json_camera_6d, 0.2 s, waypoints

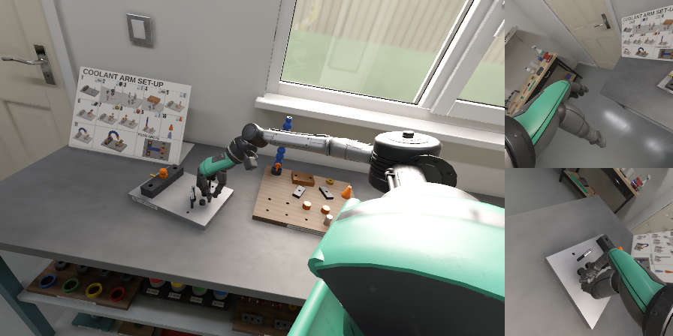R -124 76 667, -17 83 53, -98 -9 -17, 3, tips 14 33 125, 23 49 125, 6 52 126, -10 41 60, -21 40 54. L -353 -165 162, -14 83 53, 79 42 -45, 96, tips 15 12 123, 21 -106 124, 4 -106 125, -13 -107 122, -28 -104 102. Base. Head -53 26. Camera 488, 14 -83 -53
{"right": {"position": [-0.124, 0.076, 0.667], "rotation": [0.088, 0.548, -0.832, -0.982, -0.093, -0.165], "gripper": 0.003, "thumb": [0.014, 0.033, 0.125], "index": [0.023, 0.049, 0.125], "middle": [0.006, 0.052, 0.126], "ring": [-0.010, 0.041, 0.060], "little": [-0.021, 0.040, 0.054]}, "left": {"position": [-0.353, -0.165, 0.162], "rotation": [0.596, -0.358, 0.719, 0.790, 0.420, -0.446], "gripper": 0.096, "thumb": [0.015, 0.012, 0.123], "index": [0.021, -0.106, 0.124], "middle": [0.004, -0.106, 0.125], "ring": [-0.013, -0.107, 0.122], "little": [-0.028, -0.104, 0.102]}, "base": [0.000, 0.000, 0.000], "head": [-0.932, 0.460]}

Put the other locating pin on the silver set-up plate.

{"right": {"position": [-0.124, 0.076, 0.666], "rotation": [0.089, 0.549, -0.831, -0.982, -0.092, -0.166], "gripper": 0.006, "thumb": [0.014, 0.032, 0.125], "index": [0.024, 0.055, 0.127], "middle": [0.006, 0.056, 0.126], "ring": [-0.010, 0.041, 0.061], "little": [-0.021, 0.040, 0.054]}, "left": {"position": [-0.353, -0.165, 0.161], "rotation": [0.596, -0.358, 0.719, 0.790, 0.420, -0.446], "gripper": 0.096, "thumb": [0.015, 0.012, 0.123], "index": [0.021, -0.106, 0.124], "middle": [0.004, -0.106, 0.125], "ring": [-0.013, -0.107, 0.122], "little": [-0.028, -0.104, 0.102]}, "base": [0.000, 0.000, 0.000], "head": [-0.931, 0.459]}
